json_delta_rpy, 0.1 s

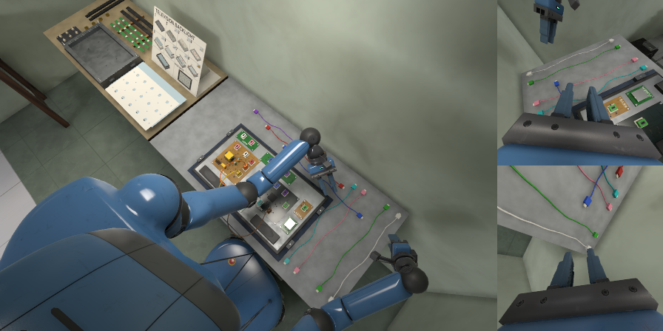R 673 -202 124, 50 36 -79, 38 73 57, 28. L 590 81 182, -9 -79 -60, -91 30 -27, 28. Base. Camera 201 -32 1155, 18 36 -92, 83 -55 -6

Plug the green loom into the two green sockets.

{"right": {"position": {"x": 10.2, "y": 8.0, "z": -4.5}, "rotation": {"roll": -2.8, "pitch": -2.0, "yaw": 2.3}}, "left": {"position": {"x": -3.1, "y": -7.0, "z": -5.1}, "rotation": {"roll": -0.1, "pitch": 0.5, "yaw": -1.7}}}
